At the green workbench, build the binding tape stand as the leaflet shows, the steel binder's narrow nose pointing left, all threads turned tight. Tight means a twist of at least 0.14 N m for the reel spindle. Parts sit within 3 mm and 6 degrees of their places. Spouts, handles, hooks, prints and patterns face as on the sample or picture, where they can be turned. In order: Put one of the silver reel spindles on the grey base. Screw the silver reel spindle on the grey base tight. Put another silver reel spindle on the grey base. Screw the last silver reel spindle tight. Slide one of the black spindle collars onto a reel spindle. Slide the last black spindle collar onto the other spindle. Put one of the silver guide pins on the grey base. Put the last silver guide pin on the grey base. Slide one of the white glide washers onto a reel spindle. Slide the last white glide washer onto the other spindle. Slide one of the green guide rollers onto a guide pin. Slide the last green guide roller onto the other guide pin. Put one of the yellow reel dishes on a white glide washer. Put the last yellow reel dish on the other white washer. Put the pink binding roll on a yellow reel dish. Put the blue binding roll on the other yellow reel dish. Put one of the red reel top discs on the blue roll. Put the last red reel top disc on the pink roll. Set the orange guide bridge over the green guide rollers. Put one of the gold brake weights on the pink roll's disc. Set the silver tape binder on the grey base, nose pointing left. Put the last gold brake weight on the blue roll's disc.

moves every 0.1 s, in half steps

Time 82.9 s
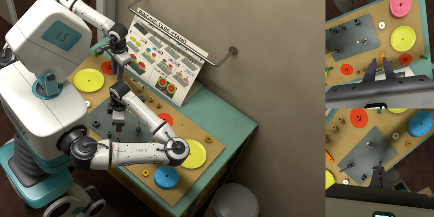C554 R492857478500600501500501400006e544802424 L486850545500600500436500577025e419772576

hold
R498504499
hold
hold
hold
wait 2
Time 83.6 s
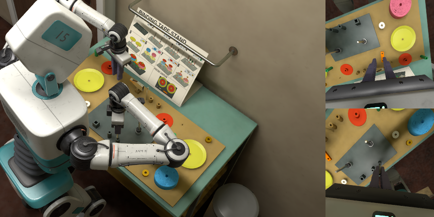C554 R491859477500600500500500400006e543803424 L486850545500600500436500577025e419772576

R502506501
R502514501e502498494
R500518500e502502494
R500516500
R500510500
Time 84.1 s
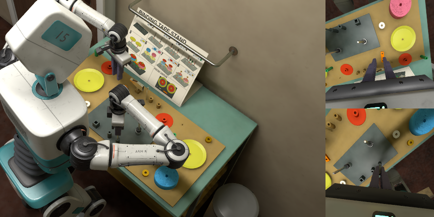C554 R492861477500600500500500400006e543804424 L486850545500600500436500577025e419772576

hold
hold
R500516500
R500526500
R501534498
R501542498
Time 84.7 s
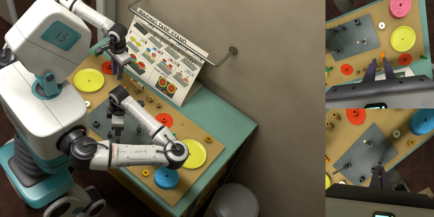C554 R492863477500600500500500400006e543805423 L486850544500600500436500577025e419772576

R501548498
R500548500
R500544500
R501540498
R501532498
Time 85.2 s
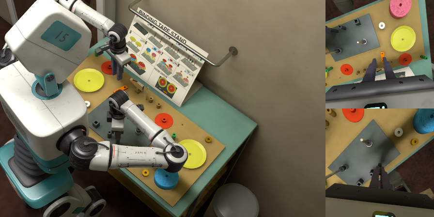C554 R492870477500600500500500400006e543809423 L486850544500600500436500577025e419772576

hold
hold
R501512498
R501504498500500500514
hold
hold
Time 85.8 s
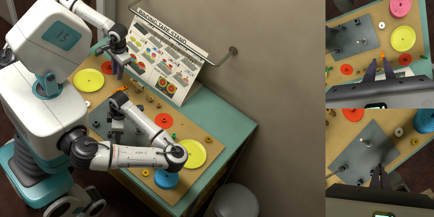C554 R492870477500600501500501400006e543809423 L486850545500600500436500577025e419772576

hold
hold
R500500500
R500496500
R500488500 L504502499
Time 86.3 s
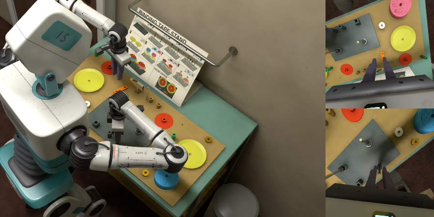C554 R492870477500600500500500400020e543809422 L486850545500600500436500577025e419772576

R500474500 L513502500
R499452502 L524504498
R502436501 L535504497
R515444495 L548506496e541500478
R529464489499500502529 L560510493
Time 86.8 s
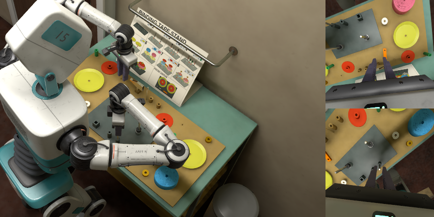C554 R493858477500600501500501400020e544802422 L494851544500600500436500577025e426772572

R555496481 L568512492
R577524474 L572512493
R588544467 L570514493
R590554466 L564514493
R588562467 L554516496
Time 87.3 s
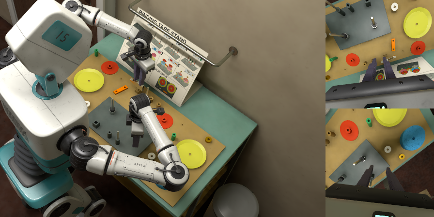C554 R510863470499600500500500400049e542805400 L511854542499600500436500577025e442777562

R580562471 L547516498
R565556478 L537514498
R548546483 L527514497
R529534489e495500485 L515512499
R515522495 L508510501
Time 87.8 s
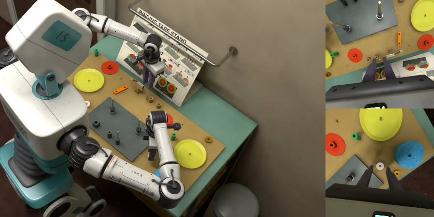C554 R528878463499600500500500400049e539807389 L522859541500600500436500577025e449782556

R504510499
hold
R500500500
hold
hold
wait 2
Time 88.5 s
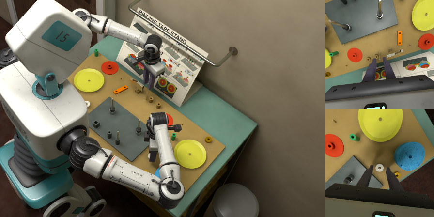C554 R529880463499600500500500400049e539807389 L522859541500600500436500577025e449782556

L500516500
L500534500
L500554500
L500562500
L501550498
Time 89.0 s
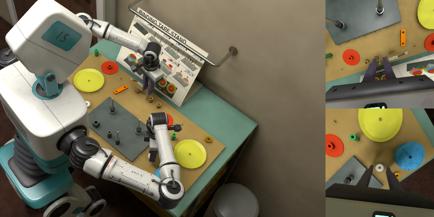C554 R529880463499600500500500400049e539807389 L522871541500600500436500577025e450788556

L500528500500500500475
L500512500
hold
hold
hold
hold
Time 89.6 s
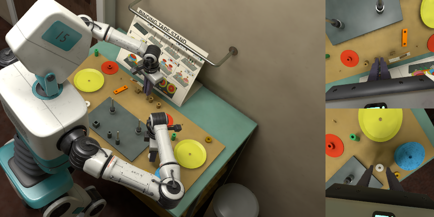C554 R529880463499600500500500400049e539807389 L522874541500600500436500577006e450790556

L500496500
L500486500
L500474500
L497458497
L493444491e493460502
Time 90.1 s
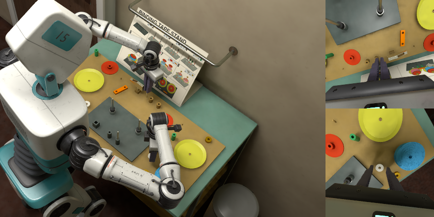C554 R529880463499600500500500400049e539807389 L522866540500600500436500577006e450787556

L476446466
L457456441
L445468421
L438476411
L434484405
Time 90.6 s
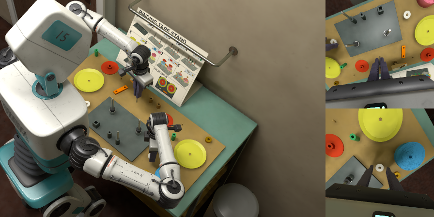C554 R529880463499600500500500400049e539807389 L508857522500600501436500577006e445776559

L434490405
L434494405e501472485
L434498405e509472475
L435502407
L439504413
